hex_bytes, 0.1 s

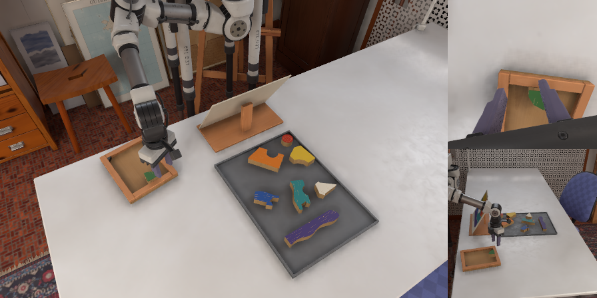R -192 769 574, 0 100 0, -50 0 -86, 45. Base. Camera 852, -1 77 64, 100 1 0

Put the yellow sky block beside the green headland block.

90472080580C7FA91139C800800800
